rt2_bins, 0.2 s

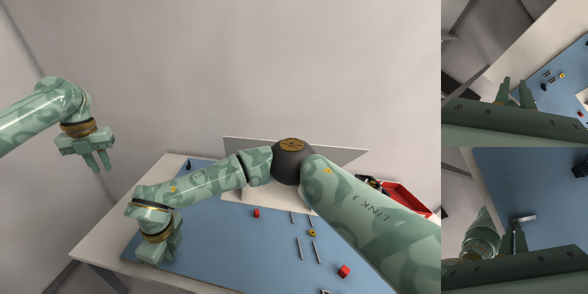R 384 99 40, 0 0 -100, 91 -41 0, 6. L 576 298 209, 0 0 -100, 25 -97 0, 20. Base. Head -8 31. Camera 176 -12 497, 85 -12 -52, -14 -99 0

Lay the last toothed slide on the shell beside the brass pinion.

0 124 122 139 128 128 119 255 128 128 128 128 128 128 208 128 128 128 128 128
